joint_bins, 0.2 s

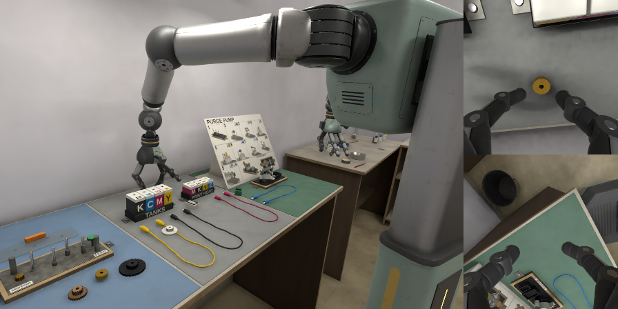R joints 107 56 -125 114 -67 0 -24, 462 -312 147, 1 0 -100, -98 18 -1, 50, tips 0 -35 145, 23 103 129, 0 33 147, -23 101 131. L joints 86 49 -118 67 -60 9 29, 574 455 44, 1 0 -100, -14 99 0, 34, tips 0 27 145, 23 -102 129, 0 -25 146, -23 -103 129. Torso joints 828. Base. Camera -362 702 427, 82 -51 -26, -51 -86 7

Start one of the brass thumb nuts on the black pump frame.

128 128 128 128 128 128 128 101 128 128 128 128 128 128 128 128 128 128 128 128 123 126 128 123 132 129 126 70 128 128 128 128 128 128 128 128 128 128 128 128 128 128 128 128
